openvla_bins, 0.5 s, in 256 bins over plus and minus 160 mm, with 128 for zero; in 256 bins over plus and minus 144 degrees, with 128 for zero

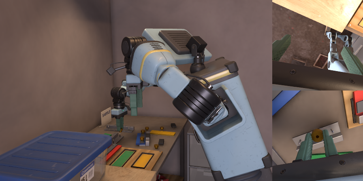R -93 220 1621, 3 98 17, -43 17 -88, 23. L 3 60 951, 4 99 17, 16 -17 97, 110. Base. Camera 589, -3 -98 -17

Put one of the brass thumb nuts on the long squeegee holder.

109 147 45 127 93 122 0 128 128 128 128 128 128 255 128 128 128
